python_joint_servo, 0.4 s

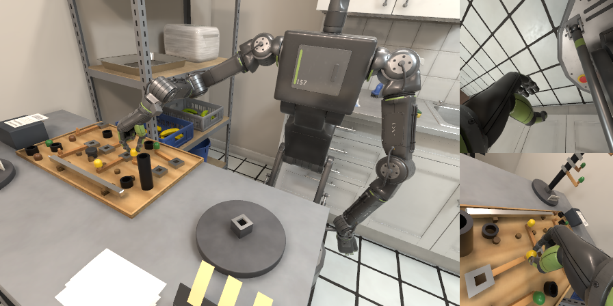R joints 26 54 -20 98 24 -87 64, 502 -470 919, 2 -3 -100, 67 -75 3, 5, tips 16 32 124, 16 60 125, 7 45 63, -10 42 56, -22 42 51. L joints 21 21 -118 42 68 -42 67, 44 282 462, -87 5 -49, -47 -40 79, 50, tips 15 -14 125, 21 -79 126, 4 -80 125, -12 -80 122, -28 -82 109. Torso joints 459. Base. Camera 961 108 1327, -77 -37 -51, -47 88 7
right.servo_j([0.448, 0.948, -0.346, 1.718, 0.416, -1.519, 1.110])
right.gripper.move(0.005)
right.move_thumb(0.016, 0.032, 0.124)
right.move_index(0.016, 0.060, 0.125)
right.move_middle(0.007, 0.045, 0.063)
right.move_ring(-0.010, 0.042, 0.056)
right.move_little(-0.022, 0.042, 0.051)
left.servo_j([0.374, 0.360, -2.067, 0.737, 1.191, -0.739, 1.173])
left.gripper.move(0.050)
left.move_thumb(0.015, -0.014, 0.125)
left.move_index(0.021, -0.079, 0.126)
left.move_middle(0.004, -0.080, 0.125)
left.move_ring(-0.012, -0.080, 0.122)
left.move_little(-0.028, -0.082, 0.109)
torso.move(0.459)
base.move(0.000, 0.000, 0.000)

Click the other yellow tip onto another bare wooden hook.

right.servo_j([0.431, 0.940, -0.350, 1.700, 0.403, -1.490, 1.116])
right.gripper.move(0.000)
right.move_thumb(0.021, 0.069, 0.106)
right.move_index(0.023, 0.025, 0.106)
right.move_middle(0.006, 0.044, 0.063)
right.move_ring(-0.010, 0.042, 0.057)
left.move_thumb(0.015, -0.014, 0.124)
left.move_middle(0.004, -0.079, 0.125)
left.move_ring(-0.012, -0.079, 0.122)
